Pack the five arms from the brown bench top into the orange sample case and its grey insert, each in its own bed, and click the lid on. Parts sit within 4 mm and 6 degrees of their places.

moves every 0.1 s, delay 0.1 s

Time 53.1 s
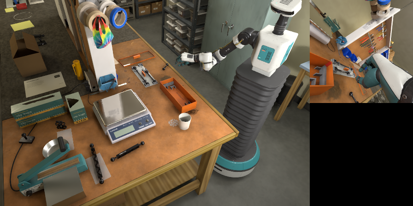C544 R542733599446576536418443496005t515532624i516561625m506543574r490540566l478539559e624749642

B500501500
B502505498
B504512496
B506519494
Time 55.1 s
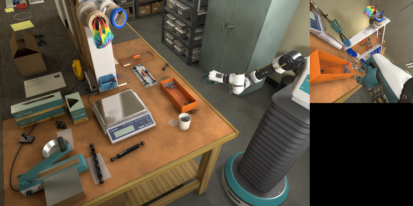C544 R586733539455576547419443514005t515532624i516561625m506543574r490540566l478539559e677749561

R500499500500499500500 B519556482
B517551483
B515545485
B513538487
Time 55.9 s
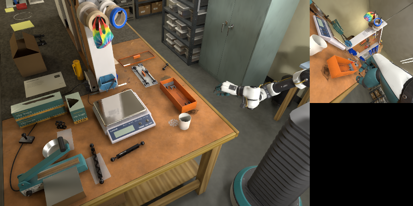C544 R598733514458576550420443520005t515532624i516561625m506543574r490540566l478539559e690748533

hold
hold
hold
hold
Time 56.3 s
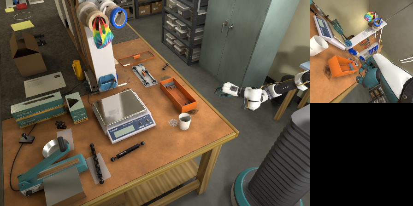C544 R599733514459576550420443520005t515532624i516561625m506543574r490540566l478539559e691748532

hold
hold
hold
hold
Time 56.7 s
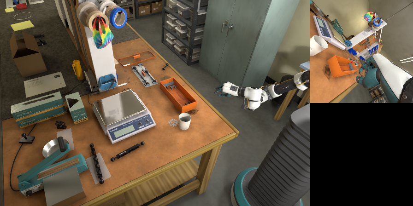C544 R599733514458576550420443520005t515532624i516561625m506543574r490540566l478539559e691749531

hold
hold
B503501499
B507503498
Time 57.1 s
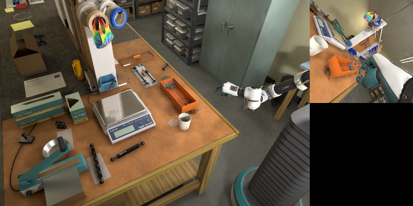C544 R599733514458576550420443520005t515532624i516561625m506543574r490540566l478539559e691748531

B511505497
B514507496
B518509495
B521510494
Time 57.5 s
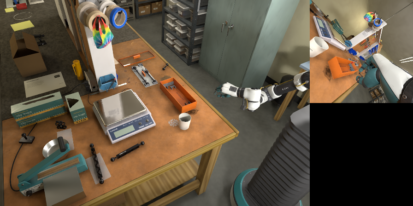C544 R597733511459576550420443521005t515532624i516561625m506543574r490540566l478539559e688749526

B525512492
B528513491
B532515490
B535516490
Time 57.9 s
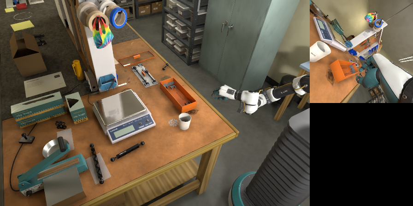C544 R591733505460576551421443523005t515532624i516561625m506543574r490540566l478539559e682749517

B537517489
B541519488
B543520488
B546521487
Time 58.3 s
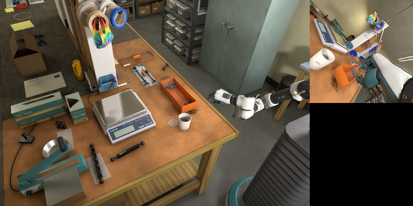C544 R582733496462576553422443525005t515532624i516561625m506543574r490540566l478539559e673748505

B547522486
B550523485
B551524484
B553524484
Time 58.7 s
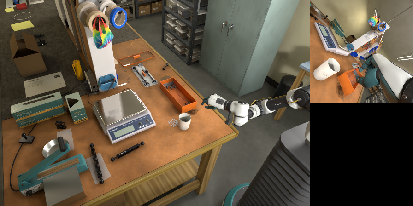C544 R571733484464576554423443529005t515532624i516561625m506543574r490540566l478539559e662748490

B554525484
B555525484
B556526483
B557526483
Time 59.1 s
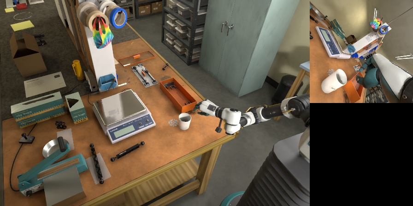C544 R557733472467576556424443532005t515532624i516561625m506543574r490540566l478539559e648748473

B556526484
B558526483
B557526483
B557526483
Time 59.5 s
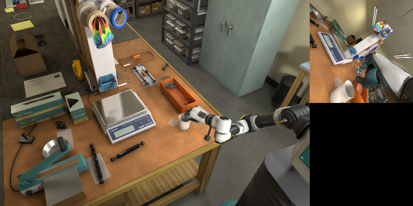C544 R542733460470576557426443536005t515532624i516561625m506543574r490540566l478539559e633748457

B555525484
B555525484
B553524484
R501498499 B552524484
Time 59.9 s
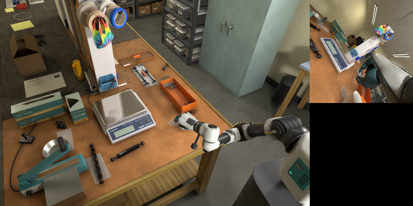C544 R527733449472576559428443540005t515532624i516561625m506543574r490540566l478539559e618748442

B550523485
B549523486
B547522486
B544520487
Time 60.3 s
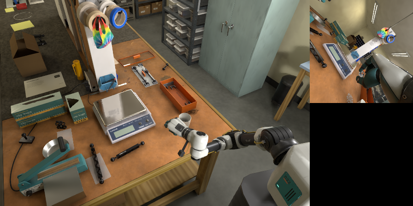C544 R513733440475576560430443543005t515532624i516561625m506543574r490540566l478539559e604748429

B541519488
B538518489
B535516489
B534515490
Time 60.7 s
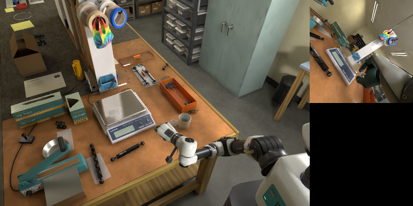C544 R501733433477576561431443545005t515532624i516561625m506543574r490540566l478539559e592748419

B530514491
B526512492
B523511493
B520509494
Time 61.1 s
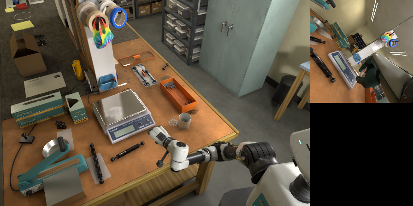C544 R492733429479576562432443547005t515532624i516561625m506543574r490540566l478539559e584748412

B516508495
B512506496
B508504498
B505502499
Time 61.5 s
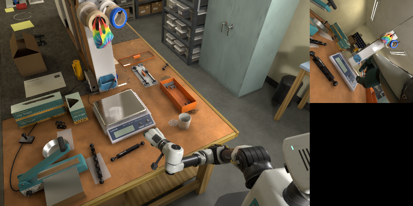C544 R488733426480576562433443548005t515532624i516561625m506543574r490540566l478539559e580748409

hold
hold
hold
hold
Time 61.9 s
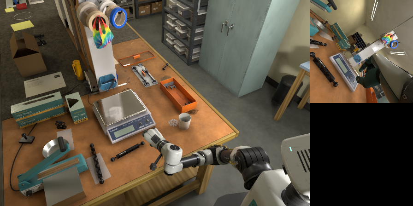C544 R488733426480576562433443548005t515532624i516561625m506543574r490540566l478539559e579748409

hold
hold
hold
hold
R490504502494503496500t500495500i499506500
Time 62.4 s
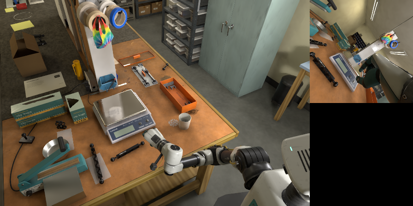C544 R488733426480576562433443548005t515532624i516561625m506543574r490540566l478539559e579748409

R480510506488505492500t500491500i499509500
R474513507484506490500
R474514507484506490500
R475514507484506490500
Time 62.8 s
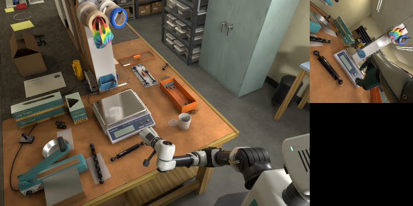C544 R481738428492587549432460561017t515524624i515570625m506543574r490540566l478539559e565748404

R476513508484506490500
R477513508484507491500
R477513509485507491500
R476514509485506490500
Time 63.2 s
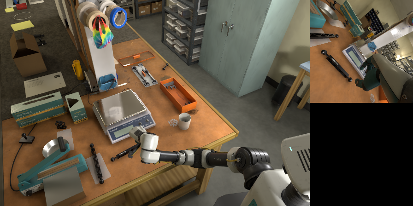C544 R471745431509596527434485574019t515523624i515570625m506543574r490540566l478539559e549743400

R476514509485506490500
R477514508485506491500
R478514508485506491500
R480512508487506492500
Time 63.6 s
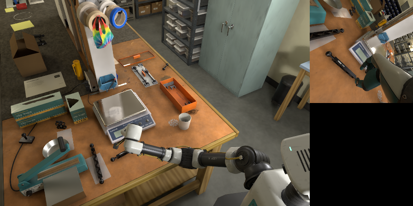C544 R460752435526596501442515580019t515523624i515570625m506543574r490540566l478539559e534733396

R483510506489505494500
R491506503493503497500
R498501501498501499500
hold
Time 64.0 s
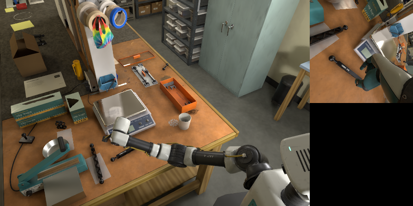C544 R456756436532594489447528580019t515523624i515570625m506543574r490540566l478539559e526725394

R502497499
hold
hold
hold
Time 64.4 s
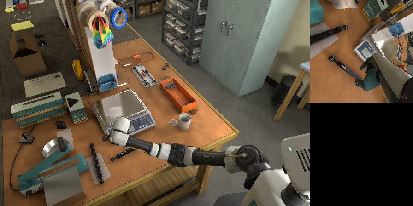C544 R456756437532594490447527580019t515523624i515570625m506543574r490540566l478539559e526725393

R502497500
R503497500
hold
hold
hold
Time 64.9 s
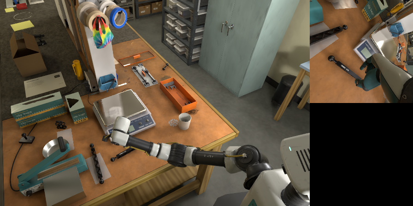C544 R456755437532594490447527581019t515523624i515570625m506543574r490540566l478539559e526725394

R503510499
R503523498500499500500
R504532498
R502532498
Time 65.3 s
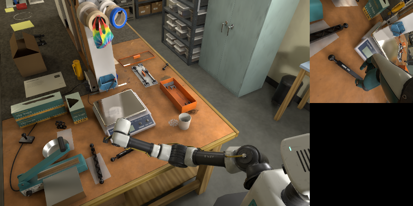C544 R457762437532594490447527580019t515523624i515570625m506543574r490540566l478539559e528728393

R502526498500500501500
R501519498
R502514499
R502511499
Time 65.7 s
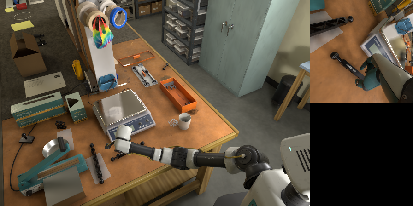C544 R457773436532594490446527580019t515523624i515570625m506543574r490540566l478539559e530731392

R501506499
hold
hold
hold
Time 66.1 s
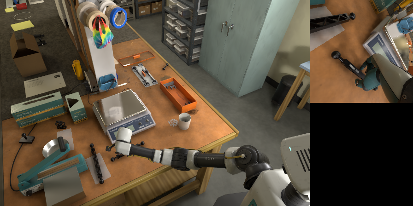C544 R457775436532594490446527580019t515523624i515570625m506543574r490540566l478539559e530731392

Rt500505500i500496500
hold
Rt500505500i500496500
Rt500504500i500496500
Rt500504500i500496500
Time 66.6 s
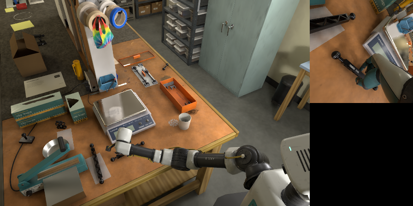C544 R457775436532594490446527580011t515529624i515566625m506543574r490540566l478539559e530731392

Rt500504500i500496500
Rt500504500i500495500
Rt500504500i500495500
Rt500504500i501495500
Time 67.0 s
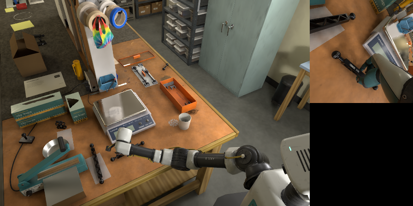C544 R457775437532594490446527580004t515533624i515561626m506543574r490540566l478539559e530731392

Rt500502500i500499500
Rt501503499i501496499m500500499r500500499
Rt501508497i501492497m500500497r500500497l501500498
Ri502491497
